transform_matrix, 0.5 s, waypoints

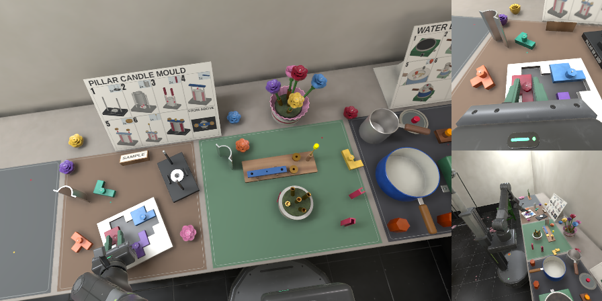R 395 562 847, 74 24 -63, 31 -95 0, 27. Base. Camera 276 182 1775, 36 -1 -93, -14 -99 -4
matrix: 0.600 0.308 0.738 0.395 0.195 -0.951 0.238 0.562 0.776 0.001 -0.631 0.847; gripper: 0.027
base: 0.000 0.000 0.000

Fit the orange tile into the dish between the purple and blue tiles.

matrix: 0.612 0.092 0.786 0.389 0.060 -0.996 0.070 0.606 0.789 0.004 -0.615 0.890; gripper: 0.046
